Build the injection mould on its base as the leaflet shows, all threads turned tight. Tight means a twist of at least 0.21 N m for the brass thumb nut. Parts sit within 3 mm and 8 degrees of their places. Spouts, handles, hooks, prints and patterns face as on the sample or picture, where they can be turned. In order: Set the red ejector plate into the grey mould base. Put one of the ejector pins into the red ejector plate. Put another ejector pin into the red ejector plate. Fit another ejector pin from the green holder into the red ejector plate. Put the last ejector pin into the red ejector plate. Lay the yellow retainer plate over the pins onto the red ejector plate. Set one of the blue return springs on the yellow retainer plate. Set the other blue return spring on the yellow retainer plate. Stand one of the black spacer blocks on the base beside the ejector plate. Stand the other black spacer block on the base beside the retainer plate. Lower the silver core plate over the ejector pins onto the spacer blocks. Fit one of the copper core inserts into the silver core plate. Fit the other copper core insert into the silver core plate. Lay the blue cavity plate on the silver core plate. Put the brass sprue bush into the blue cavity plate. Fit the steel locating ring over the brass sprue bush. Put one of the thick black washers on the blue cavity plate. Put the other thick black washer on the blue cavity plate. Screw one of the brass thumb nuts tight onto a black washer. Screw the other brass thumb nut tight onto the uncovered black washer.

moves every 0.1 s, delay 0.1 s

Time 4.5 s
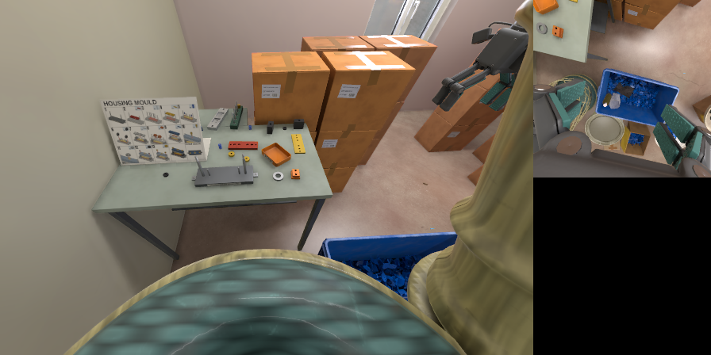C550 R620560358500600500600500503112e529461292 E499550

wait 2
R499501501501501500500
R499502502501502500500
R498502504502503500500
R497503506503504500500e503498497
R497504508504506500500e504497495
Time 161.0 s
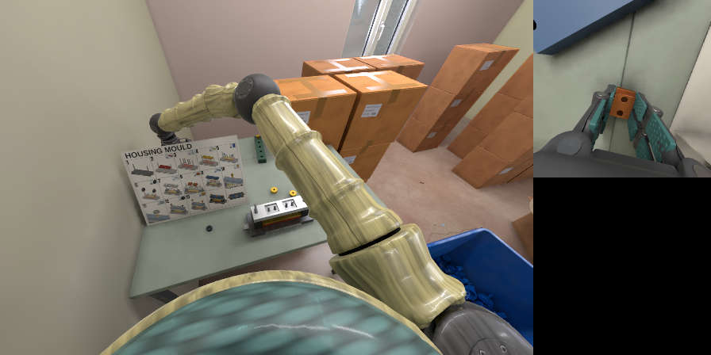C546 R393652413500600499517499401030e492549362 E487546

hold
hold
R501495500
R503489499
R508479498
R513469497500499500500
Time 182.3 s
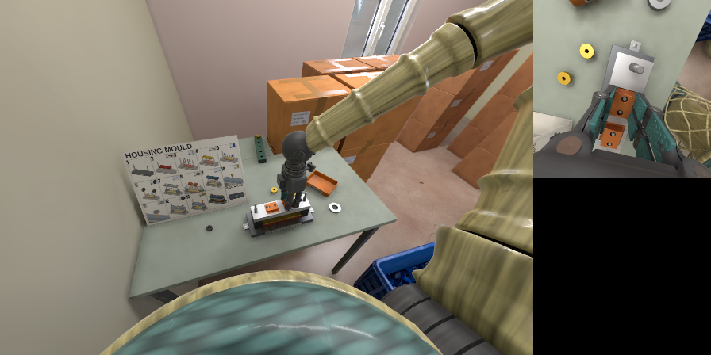C546 R518632349500600500527500404031e607494332 E487546

hold
hold
R499503499
R499504499
R499507499
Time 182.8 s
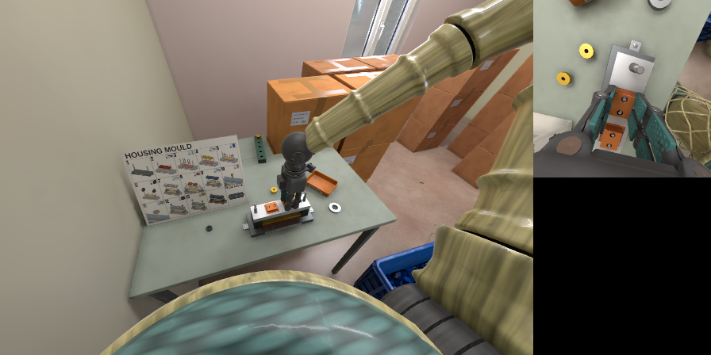C546 R518632349500600500528500404031e605494333 E487546

R499510499
R500512500
R500514500
hold
hold
R500511499
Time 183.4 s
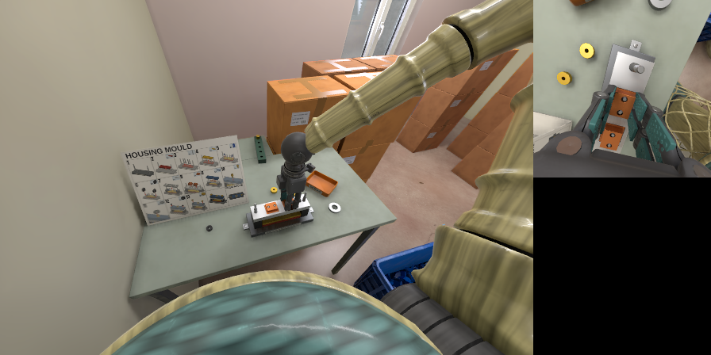C546 R518632349500600500528500404031e606494333 E487546

R500507499
R500504499
R500502499500500500516
R500501500
R500500500499500500500
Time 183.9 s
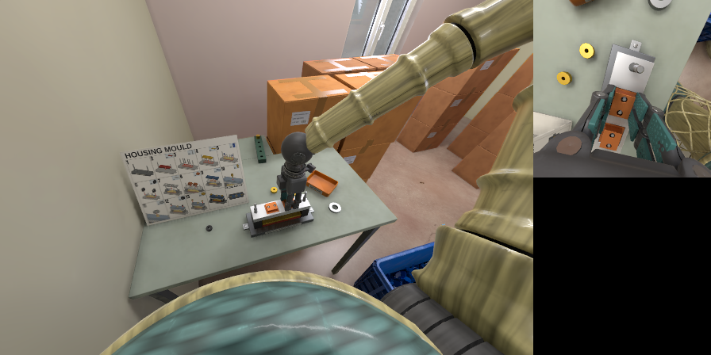C546 R518632348500600501528500404041e606494332 E487546

hold
hold
R499496500
R497492502500501500529
R493486508500503500500
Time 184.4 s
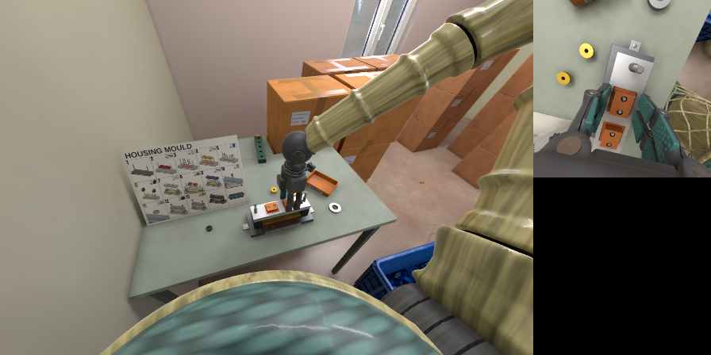C546 R518631349500600500527500404047e606494332 E487546

R488481513500505500500
R481475521500507500500
R475471527500510500500
R473471530500511500500e478489501
R473472531500511500500
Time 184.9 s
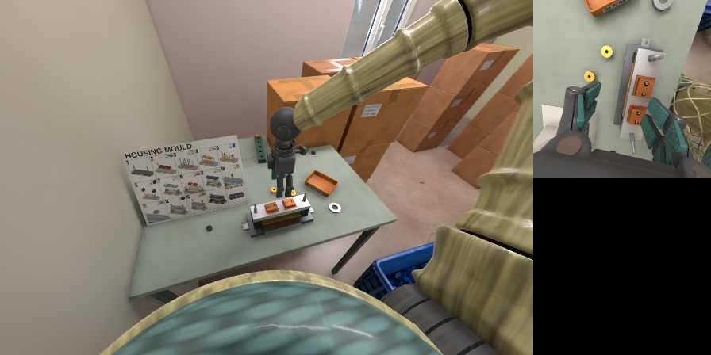C546 R508618359500600499514499401076e603491331 E487546

R473472531501511500500
R473473531501511500500
R472473531500510500500
R471474531500510500500
R470475532501509500500
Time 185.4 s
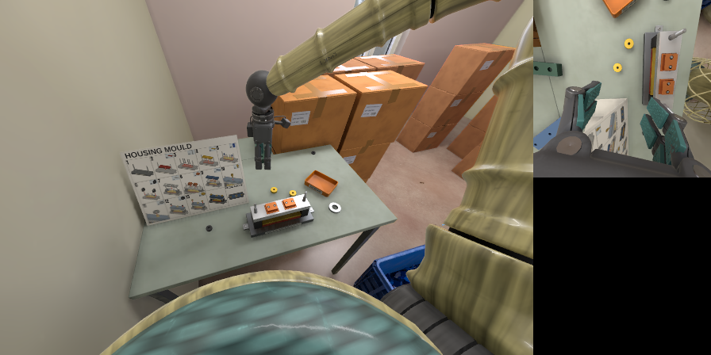C546 R493603376500600499494499400076e590486333 E487546

R470475532501509500500e470495507
R469477532500509500500e468497507
R467479533500509500500e466500509
R466483533501508500500e466503511
R465486533501507500500e464504513
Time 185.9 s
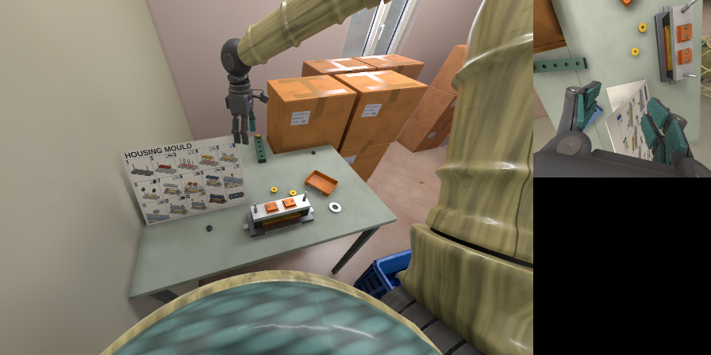C546 R474589396500600499475499403076e569485339 E487546

R464493533501508500500e462508514
R463499532501508501500e460512515
R464508530501508500500e460515516
R465516528501508500500e459518517
R466525526501508500500e460521517
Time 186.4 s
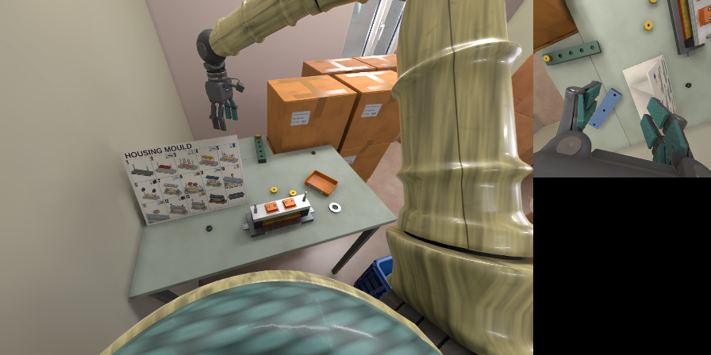C546 R454590413501600499461499408076e546493348 E487546

R467532523501508501500e462525517
R470536520501508501500
R473538518501508500500
R475540516501507500500
R476543515501506500500
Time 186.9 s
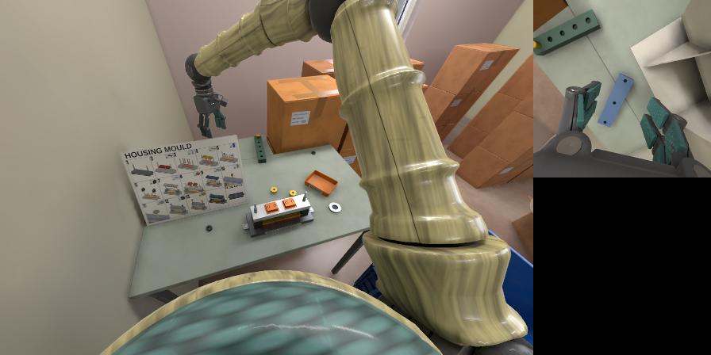C546 R439607423500600499448499414076e530505355 E487546

R477544514501506500500
R479544513501506500500e480538516
R481542512501505501500e484537515
R483538511501504501500e483532510
R486532509
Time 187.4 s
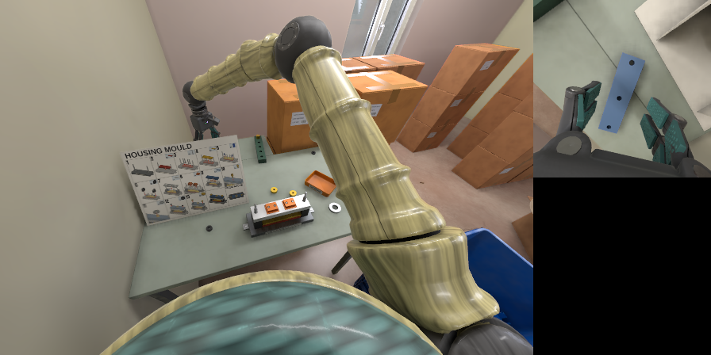C546 R426632431500600499439499421076e514528364 E487546

R490527507501502500500
R495521505
R498515503
R499509501
R499505499
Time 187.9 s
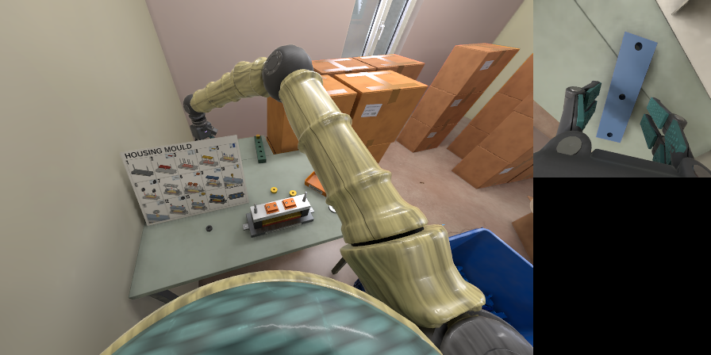C546 R422642434500600499437500422076e510537366 E487546

R500503499
R500501500
R500500500
hold
hold
R500503500
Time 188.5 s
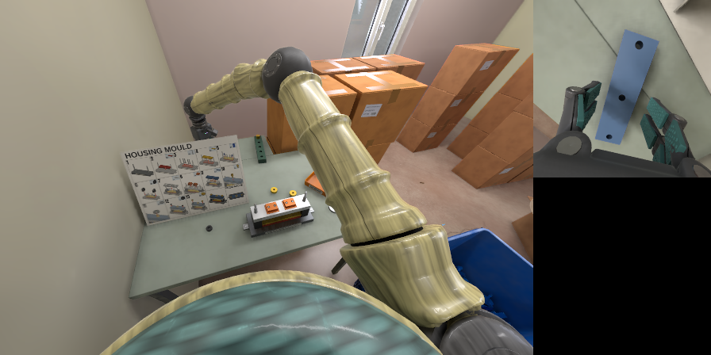C546 R422643433500600500437500422076e510537366 E487546

R500507500
R500512499
R500516499500501500500
R500517500
R500515500
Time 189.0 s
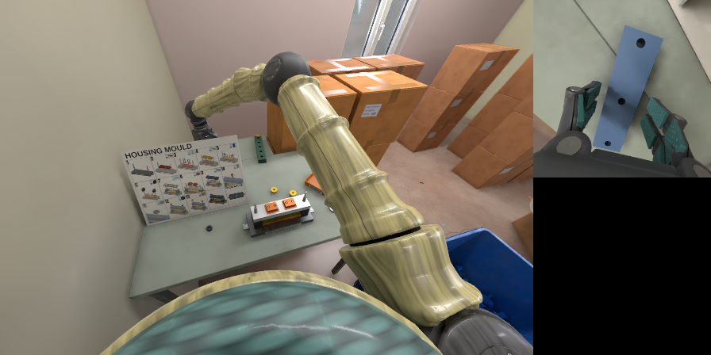C546 R422648433500600499437500422076e509540367 E487546

R500511500
R500506500
hold
hold
hold
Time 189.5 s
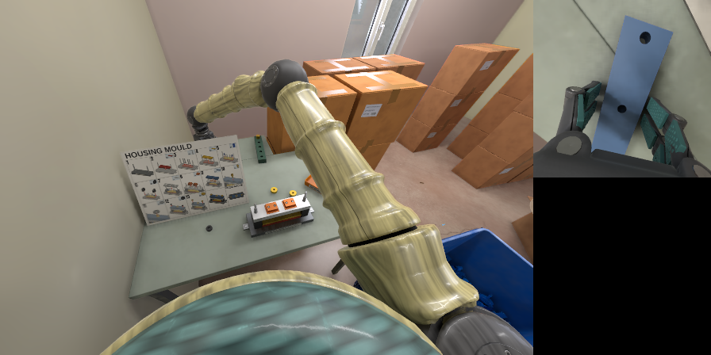C546 R422653433500600499437500423076e509543368 E487546

hold
R500500500500500500471
hold
hold
hold
hold
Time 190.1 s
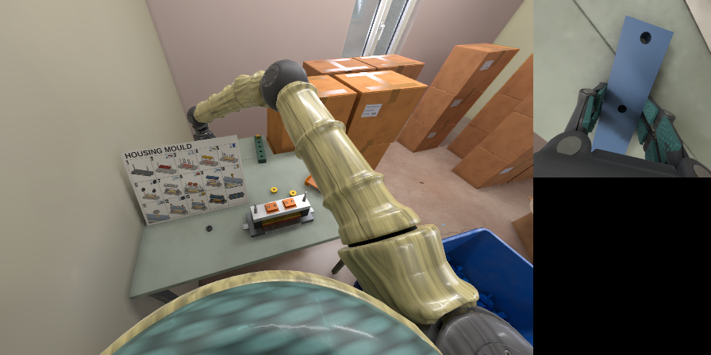C546 R423653433500600499437500423056e509543368 E487546

hold
R500496499
R502490498500499500500e501490497
R505478496500497500500
R509466494500496500500
R513456493500494500500
R516452492500493500500
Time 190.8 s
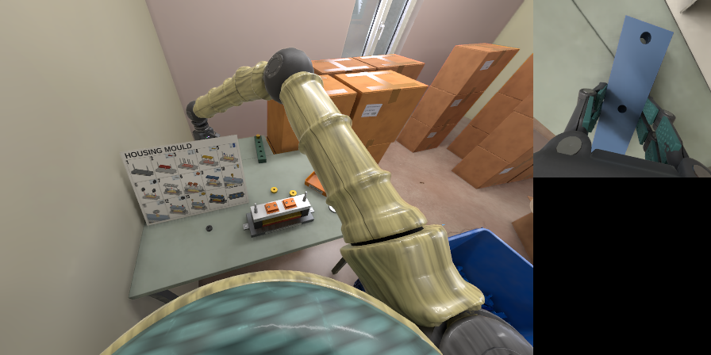C546 R425645432500600500440500420056e512536366 E487546

R518451492500492500500e524465492
R521450492499492500500e526466491
R522451491499492500500e528468491
R523454490500492500500e528471491
R524455490500491500500e530472489
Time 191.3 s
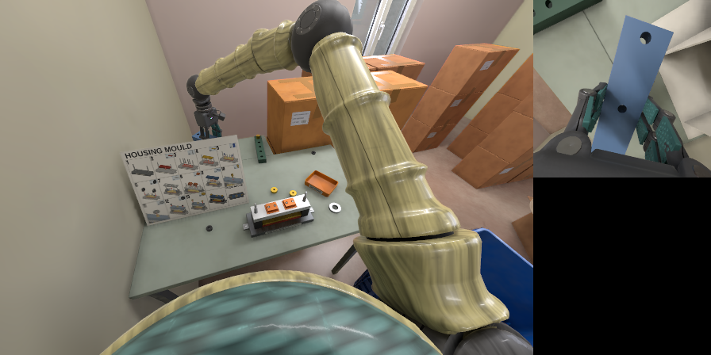C546 R435620427500600500452500412056e526518362 E487546

R526456488499490500500e531474489
R528457484499490499500
R530460481500491500500
R532464478500491500500
R533468474499490500500
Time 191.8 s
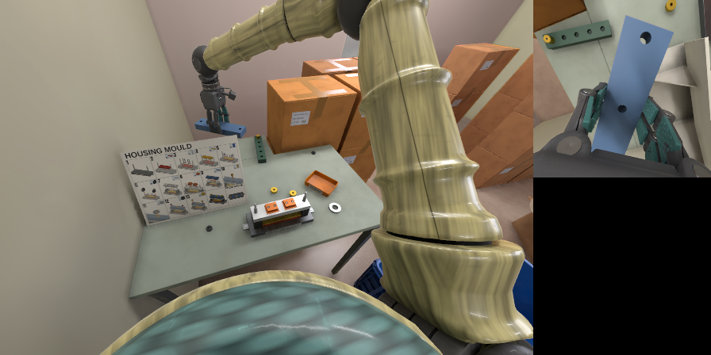C546 R451596419500600501470500404056e549500353 E487546

R533474470499490499500
R534480468499490499500e540481481
R534486464499490500500e541484480
R535490461499491500500
R535495461499491500500
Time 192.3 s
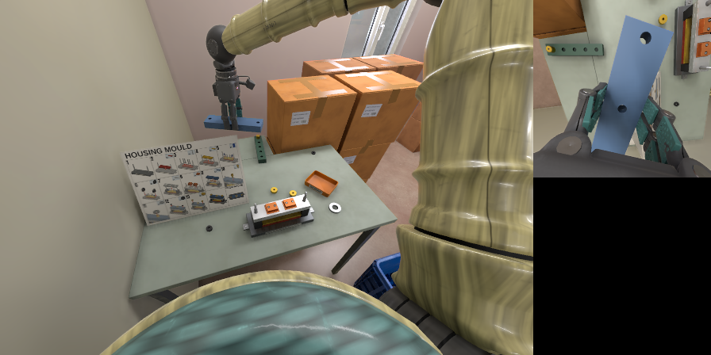C546 R470585401500600500489500401056e572490343 E487546

R533500462499491499500
R532506460499491499500
R531510460499491500500e536498484
R529515461499492500500
R528520463500492500500
